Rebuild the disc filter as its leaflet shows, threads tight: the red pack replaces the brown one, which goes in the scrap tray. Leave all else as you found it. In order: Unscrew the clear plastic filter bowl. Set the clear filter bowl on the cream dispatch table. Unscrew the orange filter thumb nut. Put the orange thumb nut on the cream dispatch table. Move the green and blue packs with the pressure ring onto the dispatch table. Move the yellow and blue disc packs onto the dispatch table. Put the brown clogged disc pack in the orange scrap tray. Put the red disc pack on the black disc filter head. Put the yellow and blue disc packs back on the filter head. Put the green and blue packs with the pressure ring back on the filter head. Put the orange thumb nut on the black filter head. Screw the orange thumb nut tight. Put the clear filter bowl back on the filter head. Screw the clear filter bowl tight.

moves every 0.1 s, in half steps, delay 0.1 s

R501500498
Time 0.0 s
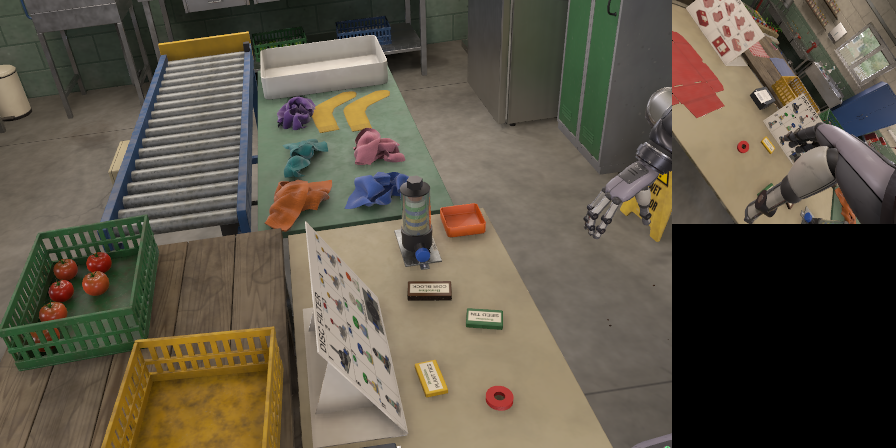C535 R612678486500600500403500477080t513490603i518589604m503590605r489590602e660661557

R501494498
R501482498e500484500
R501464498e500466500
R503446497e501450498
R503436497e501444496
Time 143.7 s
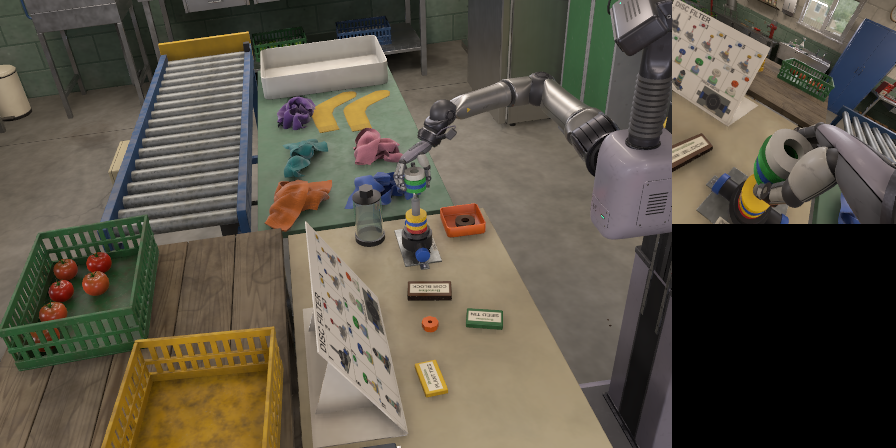C535 R533727616504591458400500491048t513508604i520568605m505569605r492536547e624689665

R500540497
R500540497
R501540498
R501540498
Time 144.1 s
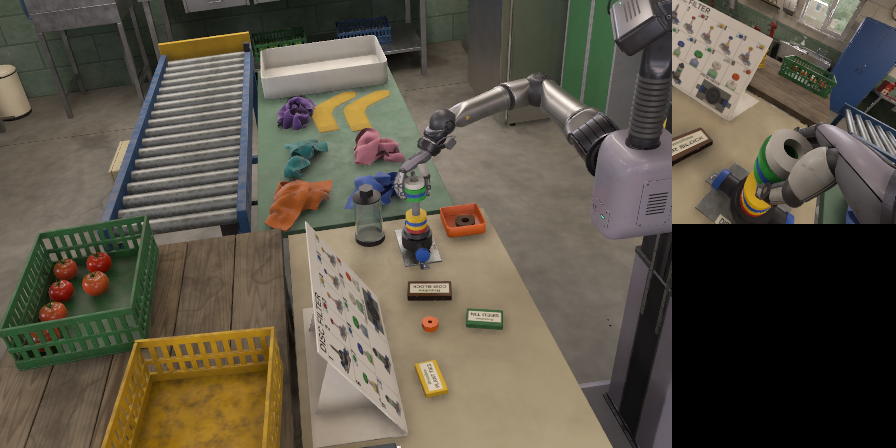C535 R533734616504591458400500491048t513508604i520568605m505569605r492536547e623689665

R501542498
R501542498
R501542498
R501536498
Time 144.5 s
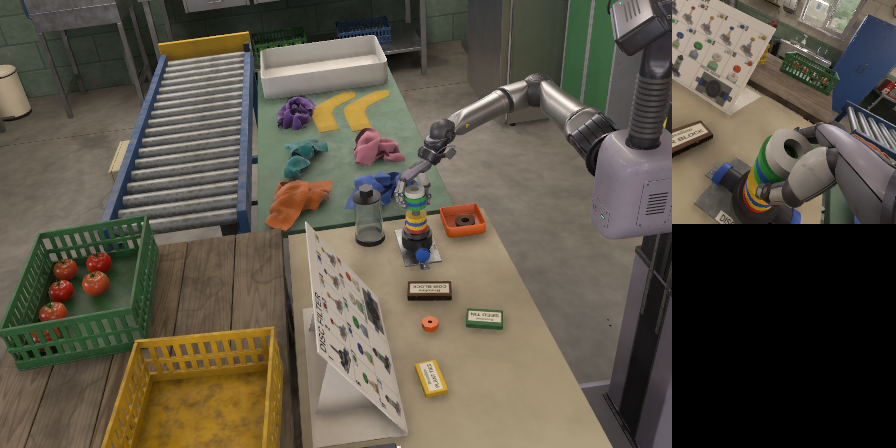C535 R533741616504591458400500491048t513508604i520568605m505569605r492536547e623690664

R501528498t501516498i499492499m500491498
Rt500506500i500497500m500497500
Rt500499500i500501500m500501500
Rt500498500i500502500m500502500
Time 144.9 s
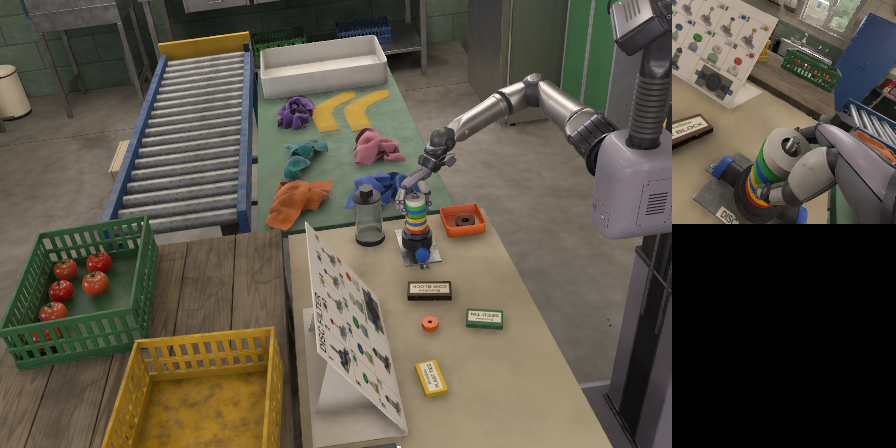C535 R533746616504591458400500491049t513507604i520568605m505569605r492536547e622690664

Rt500498500i500504500m500503500
Rt500497500i500504500m500504500
Rt500490500i500512500m500511500r500499504
Rt500492500m500509500r500498505
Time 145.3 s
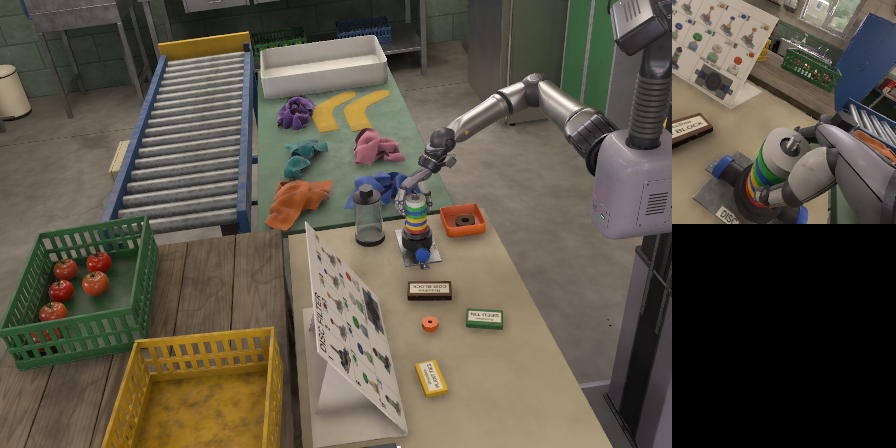C535 R533746616504591458400500491055t512504604i521572606m505573606r492536547e622690664

Rr500498506
Ri499502500r500499505
Rt500501500
Rr500500502
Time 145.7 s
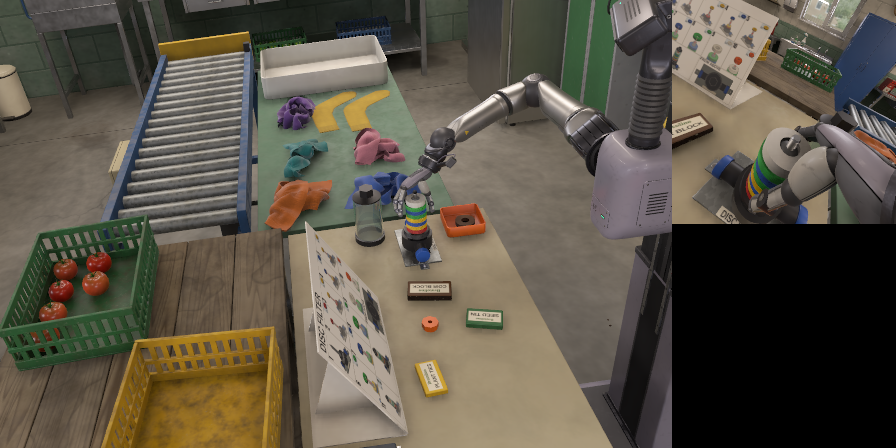C535 R533746616504591458400500491073t512496604i520582606m505581606r492534553e622690664

R500500497r500500502
hold
hold
hold
